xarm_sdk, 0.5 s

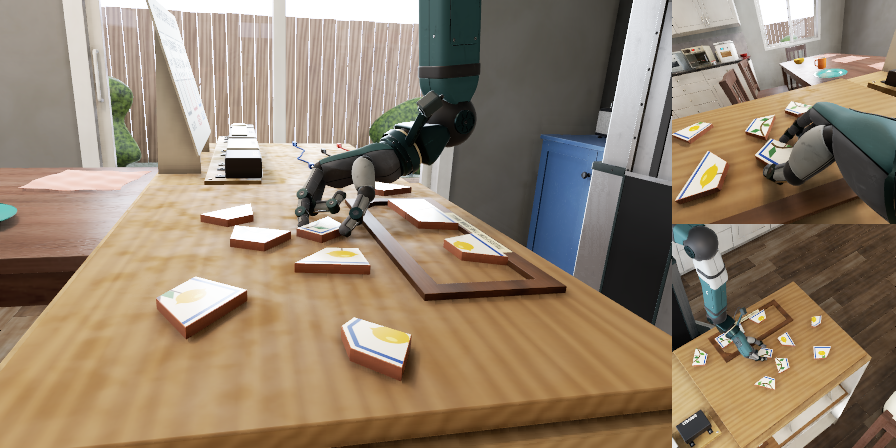R 585 123 31, 46 62 -63, 80 -59 0, 25, tips 16 17 124, 15 71 126, 7 44 69. Camera 726 674 203, -26 -92 -29, -96 26 3
arm.set_servo_cartesian([585.0, 123.0, 31.0, 180.0, -50.6, 53.5])
arm.set_gripper_position(222)
arm.move_thumb(15.6, 17.4, 124.4)
arm.move_index(15.1, 71.2, 125.7)
arm.move_middle(6.5, 43.7, 69.2)

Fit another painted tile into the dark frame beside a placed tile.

arm.set_servo_cartesian([586.8, 124.8, 32.0, 179.4, -26.1, 70.3])
arm.set_gripper_position(87)
arm.move_thumb(15.2, 22.0, 124.1)
arm.move_index(15.3, 65.7, 124.8)
arm.move_middle(6.5, 43.7, 68.9)
